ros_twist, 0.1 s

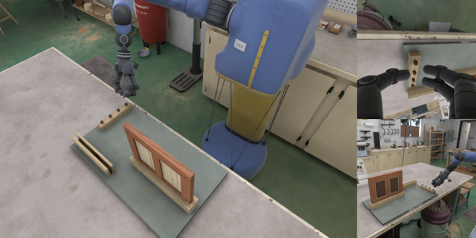R 659 -383 102, 46 26 -85, -1 96 28, 26, tips 0 -26 159, 15 23 160, -15 23 160. Base. Camera 1107 356 890, -48 -42 -77, -63 78 -3

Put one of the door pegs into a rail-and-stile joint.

twist: {linear: {x: 0.026, y: 0.012, z: -0.066}, angular: {x: 0.00, y: 0.00, z: 0.00}}
gripper: {position: 0.026}
thumb: {thumb_x: 0.000, thumb_y: 0.000, thumb_z: 0.000}
index: {index_x: 0.000, index_y: 0.000, index_z: 0.000}
middle: {middle_x: 0.000, middle_y: 0.000, middle_z: 0.000}
cmd_vel: {linear: {x: 0.000, y: 0.000}, angular: {z: 0.00}}
